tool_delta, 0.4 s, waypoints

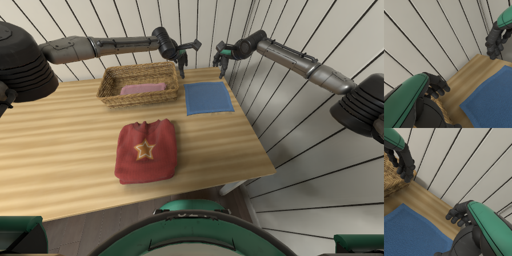R 129 351 591, -16 98 15, -24 -19 95, 66, tips 15 6 125, 21 87 125, 4 87 125, -13 88 122, -27 90 109. L -37 345 583, 13 97 18, -10 19 -98, 66, tips 15 -7 124, 21 -87 125, 4 -88 125, -13 -88 122, -27 -89 109. Base. Head 0 49. Camera 498, 0 82 57, 100 0 0

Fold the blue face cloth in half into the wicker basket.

R456476545513501499501t500500500i500500500m500500500r500500500l500499500 L540515557487500497501t500500500i500501500m500501500r500499500l500498500 B500499500 E500500
